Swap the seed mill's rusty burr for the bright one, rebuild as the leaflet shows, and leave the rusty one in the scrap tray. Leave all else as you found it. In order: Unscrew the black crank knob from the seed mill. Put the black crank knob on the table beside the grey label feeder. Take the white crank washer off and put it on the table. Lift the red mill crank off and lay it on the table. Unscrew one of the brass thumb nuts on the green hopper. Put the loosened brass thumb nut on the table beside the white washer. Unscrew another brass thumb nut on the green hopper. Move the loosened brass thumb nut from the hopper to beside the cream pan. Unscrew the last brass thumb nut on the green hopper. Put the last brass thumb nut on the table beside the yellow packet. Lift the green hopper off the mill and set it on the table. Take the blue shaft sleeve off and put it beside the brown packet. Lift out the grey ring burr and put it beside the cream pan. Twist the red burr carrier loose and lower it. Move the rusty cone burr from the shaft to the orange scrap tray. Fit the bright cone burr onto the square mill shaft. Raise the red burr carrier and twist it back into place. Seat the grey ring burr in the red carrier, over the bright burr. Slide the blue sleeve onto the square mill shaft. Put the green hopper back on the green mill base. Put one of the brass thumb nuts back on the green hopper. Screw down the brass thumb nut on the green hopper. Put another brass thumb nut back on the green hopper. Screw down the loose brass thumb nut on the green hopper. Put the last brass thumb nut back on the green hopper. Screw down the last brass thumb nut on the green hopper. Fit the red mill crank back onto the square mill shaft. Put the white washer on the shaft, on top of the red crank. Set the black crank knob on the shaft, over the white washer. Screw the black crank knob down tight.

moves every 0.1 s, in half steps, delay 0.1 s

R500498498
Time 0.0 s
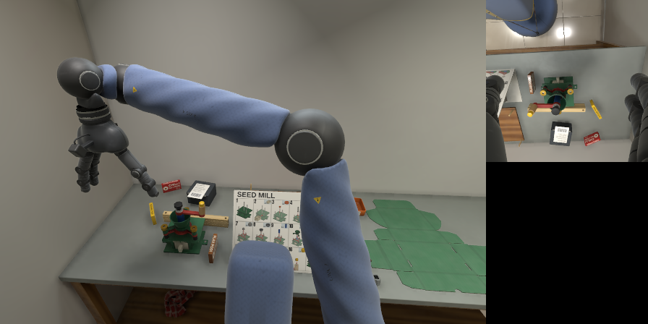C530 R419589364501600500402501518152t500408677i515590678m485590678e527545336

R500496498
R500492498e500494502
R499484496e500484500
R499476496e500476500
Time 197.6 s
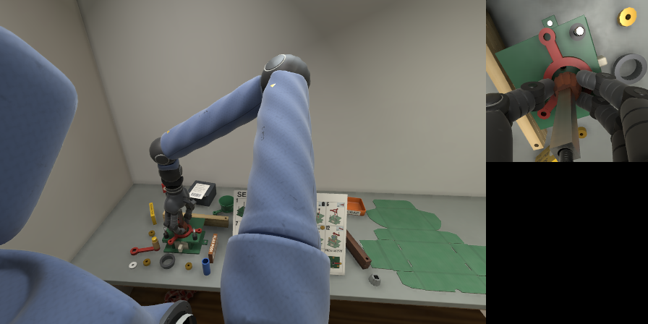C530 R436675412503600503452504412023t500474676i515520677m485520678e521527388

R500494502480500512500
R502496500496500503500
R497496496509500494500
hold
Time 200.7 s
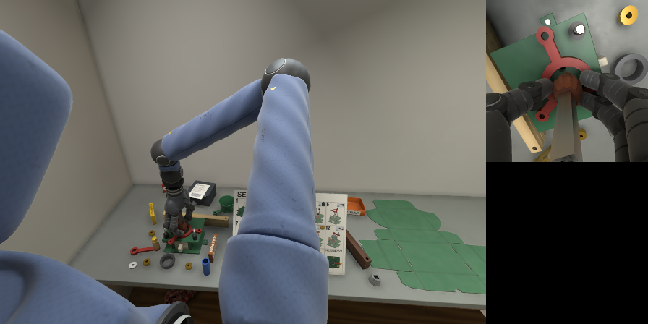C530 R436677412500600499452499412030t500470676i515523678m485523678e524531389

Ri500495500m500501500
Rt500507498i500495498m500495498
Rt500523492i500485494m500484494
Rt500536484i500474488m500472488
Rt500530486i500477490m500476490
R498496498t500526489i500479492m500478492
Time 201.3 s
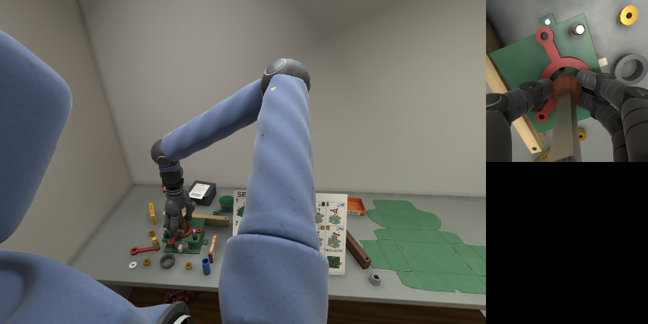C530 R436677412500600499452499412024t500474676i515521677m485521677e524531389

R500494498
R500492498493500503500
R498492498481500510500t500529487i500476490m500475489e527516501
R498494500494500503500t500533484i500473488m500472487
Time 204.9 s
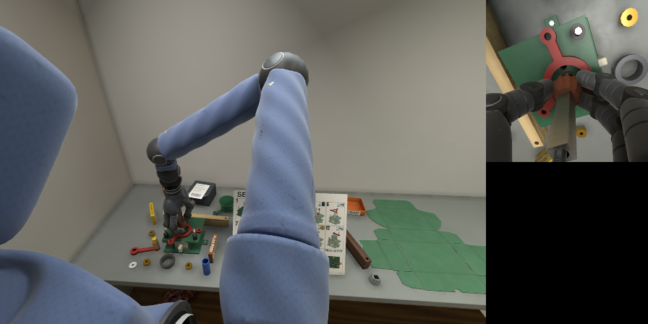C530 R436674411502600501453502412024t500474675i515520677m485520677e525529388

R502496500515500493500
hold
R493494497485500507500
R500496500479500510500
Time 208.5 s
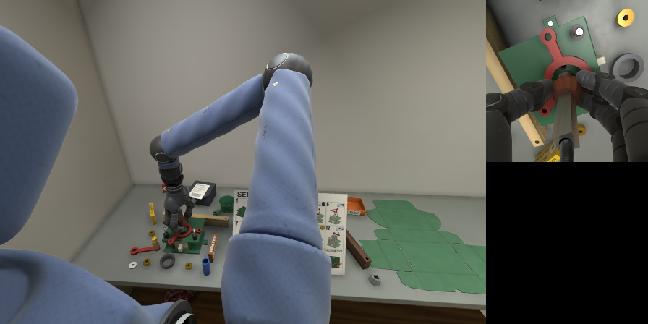C530 R436673411503600504453505412024t500473675i515519677m485520677e523527388

R502496500494500503500
R500496498526500487500
R493492497506500497500
R496494499476500513500t500536483i500471486m500470486
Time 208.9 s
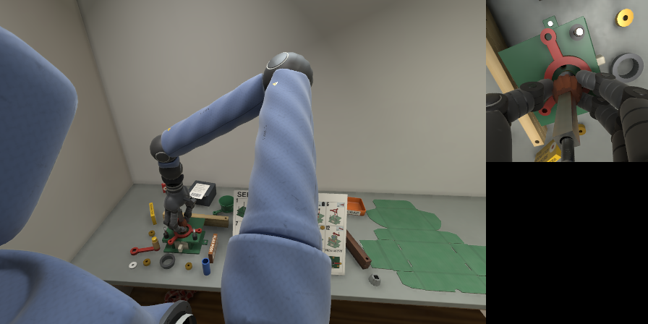C530 R436673411503600504453504412024t500473675i515519677m485520677e523527388

R502496500494500503500e508504500
R500496498526500485500
R493494497505500495500
R496494499474500513500
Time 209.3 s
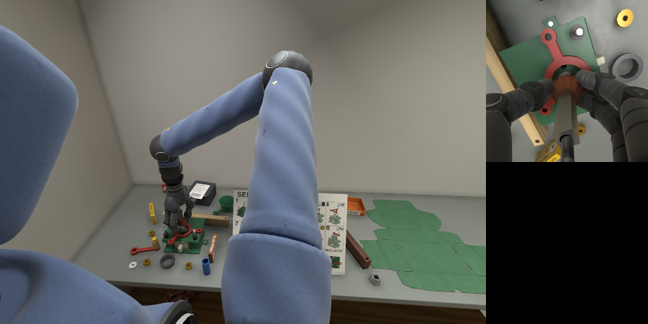C530 R436672411503600504453505412024t500473676i515519677m485520677e522526388

R502496502495500505500
R500496498526500487500
R495494497506500497500e487490498
R496494499474500513500
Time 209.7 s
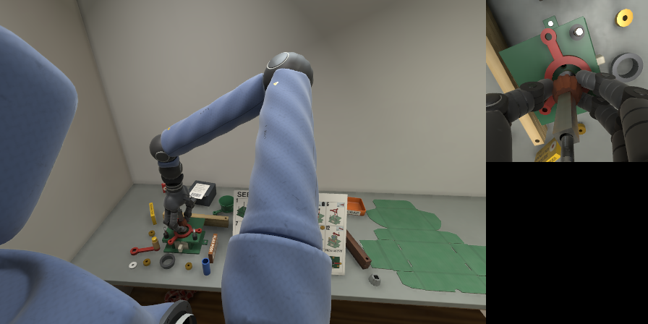C530 R436672411503600504453505412024t500473676i515519677m485520677e523526387

R502494502494500503500
R500496498526500487500
R493494497506500497500
R496494499474500513500
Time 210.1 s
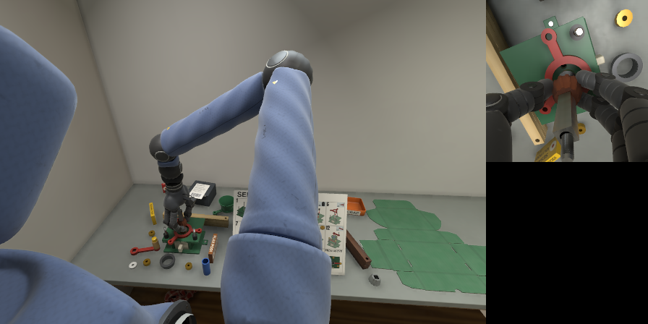C530 R436672411503600504453505412024t500473676i515519677m485520677e523526387

R502496500494500503500e510504500
R500496498526500487500
R493494497506500497500
R496494499474500513500
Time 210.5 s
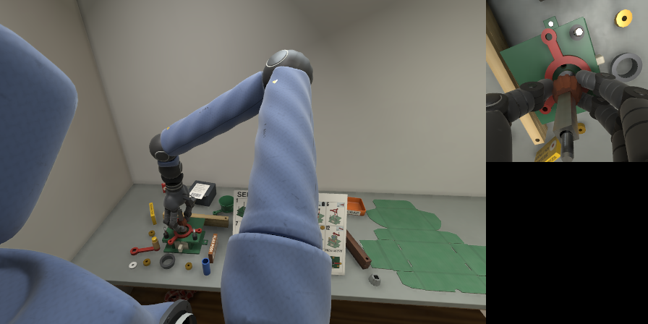C530 R436672411503600504453505412024t500473676i515519677m485520677e523526387

R502496502494500503500
R500496498526500487500
R493494497506500497500e487492498
R496494499472502513500
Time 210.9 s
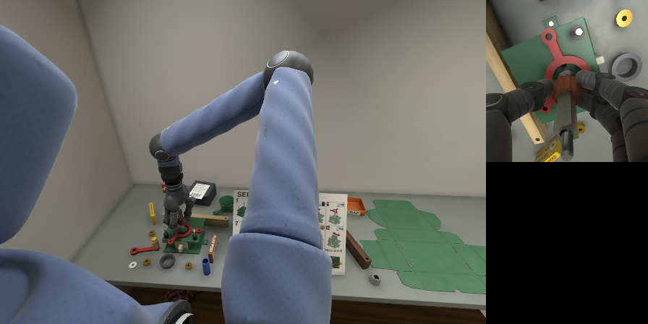C530 R436671411503600504453505412024t500473676i515519677m485520677e523525387

R502494502481502510500
R502496500507500497500
R495494497513498493500
R493496497506500497500
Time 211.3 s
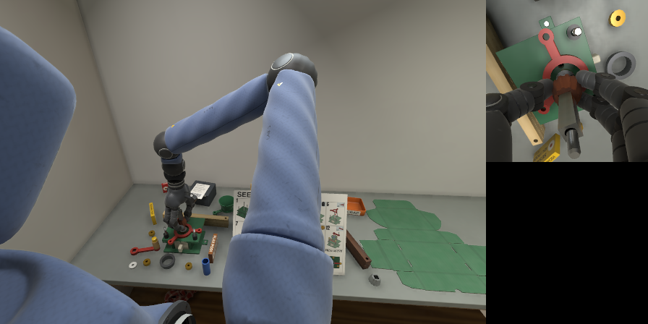C530 R436671412500600498452498412024t500473676i515519677m485520677e525526387

R498498498
hold
R500498498498500500500
R498494498489500506500
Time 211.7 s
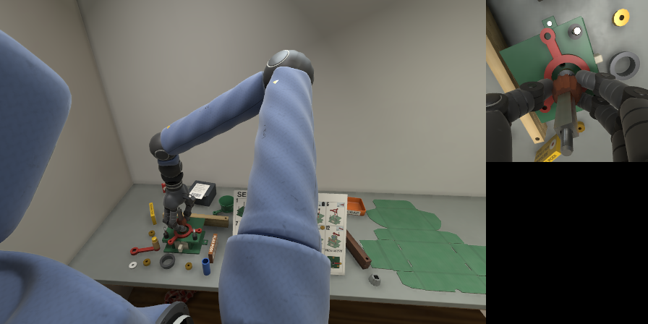C530 R436671412500600499452499412024t500473676i515519677m485520677e525527387

R498492500483500509500
R500494498509500494500
R495494497531500482500e436460494
R493494497506500497500
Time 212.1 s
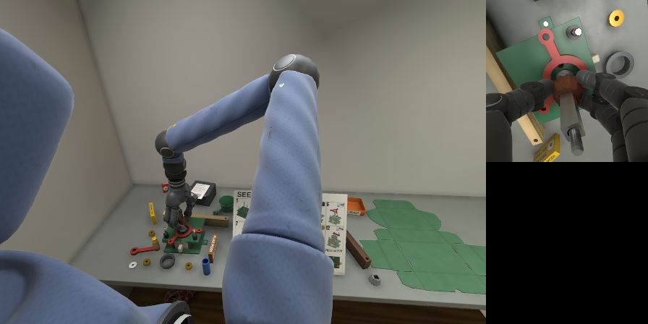C530 R436671412501600500452500412024t500474675i515520677m485520677e521524387

R498494500474500513500
R502496502494500503500
R500496498526500487500
R493492497506500497500e489490498
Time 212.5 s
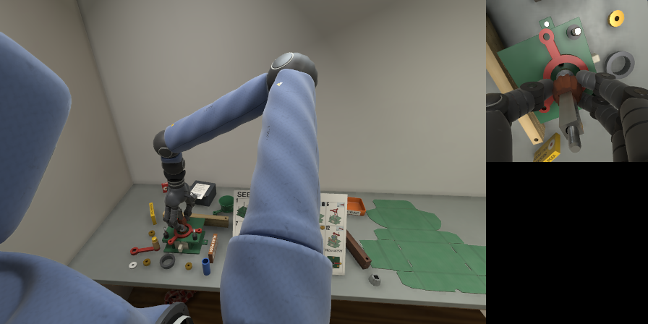C530 R436670412501600500452500412024t500474676i515520677m485520677e522525387

R496494499476500513500
R502496500496500503500
R500496498524500487500
R493494497504500497500
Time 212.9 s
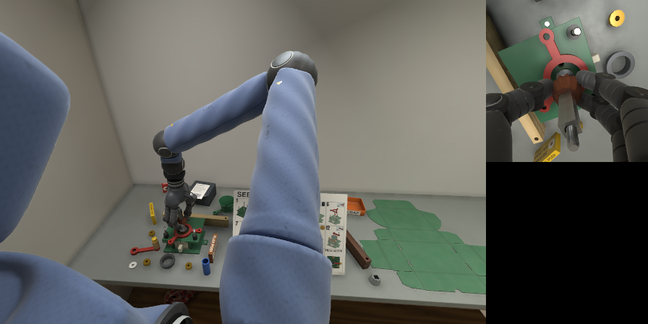C530 R436670412501600500452501412024t500474676i515520677m485520677e522524387

R496494499474500513500
R502496502496500503500e510504500
R500496498526500487500e448464494
R493492495506500497500
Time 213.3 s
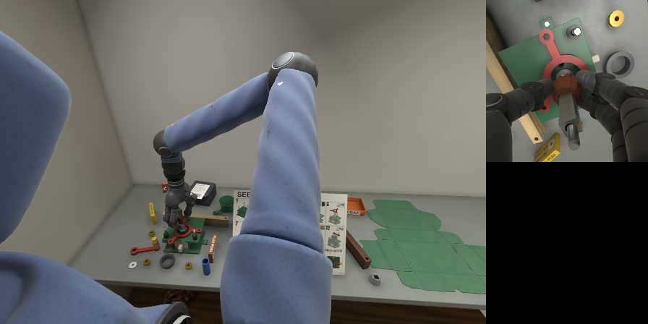C530 R436670412501600500452501412023t500474676i515520677m485520677e521523386

R496494499474500513500
R502496502494500503500
R500496498524500487500
R493494497504500497500
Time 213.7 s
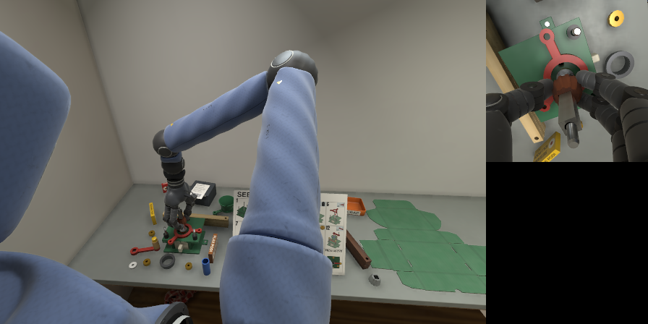C530 R436670412501600500452501412024t500474676i515520677m485520677e522524387

R496494499474500513500
R502496502494500503500e512504500
R500496498526500487500
R493492495506500497500
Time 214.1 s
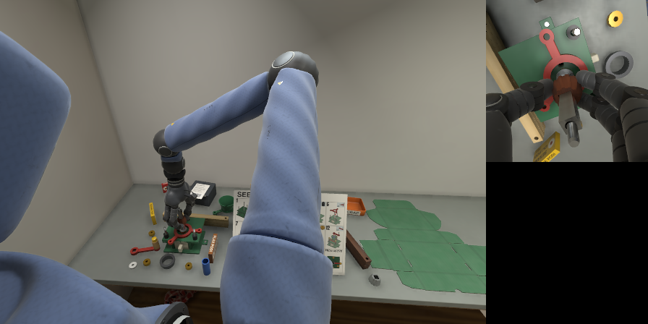C530 R436669412501600500453500412023t500474676i515520677m485520677e522523386

R496494499474500513500
R502496502494500503500
R500496498526500487500
R493494497506500497500e489492498
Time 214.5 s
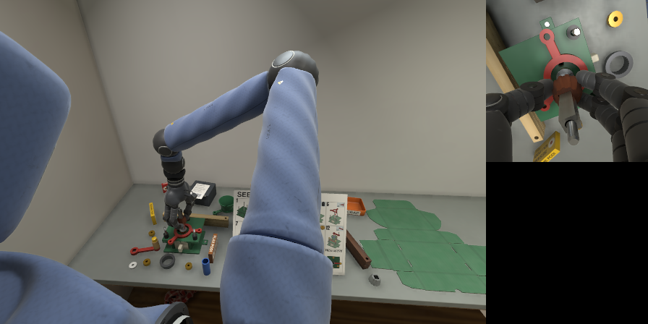C530 R436669412501600500453500412023t500474676i515520677m485520677e522524386

R496494499474500513500
R502496500494500503500
R500496498526500487500
R493494497506500497500
